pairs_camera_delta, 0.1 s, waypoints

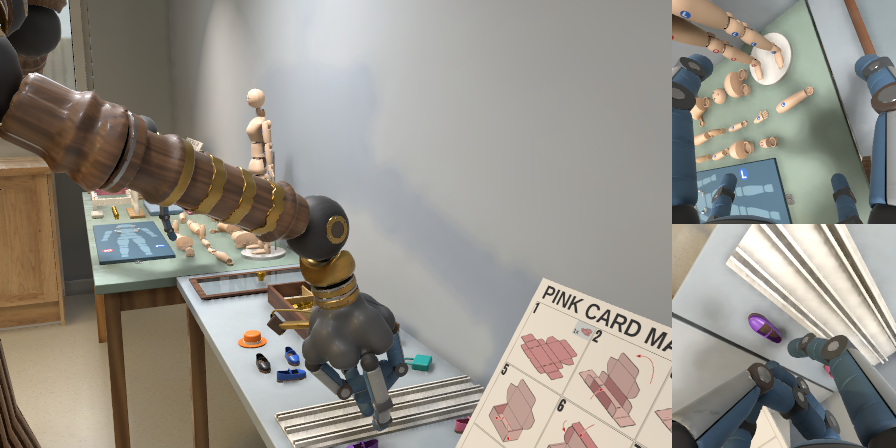R 51 262 872, 27 91 31, 90 -36 27, 0, tips 0 34 114, 20 0 179, -1 -8 139, -19 0 179. L -385 -46 1761, 38 66 64, 70 25 -67, 195, tips 0 110 179, 110 0 179, 0 -110 179, -110 0 179. Base. Camera 500, 0 -98 -21

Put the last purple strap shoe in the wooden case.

R: thumb thumb_x=+0 thumb_y=-1 thumb_z=+5 index index_x=+0 index_y=+0 index_z=+1 middle middle_x=+0 middle_y=-8 middle_z=-12 ring ring_x=+0 ring_y=+0 ring_z=+1 | L: position x=+0 y=+0 z=+1 | base forward=+0 left=+0 turn_left=+0.0
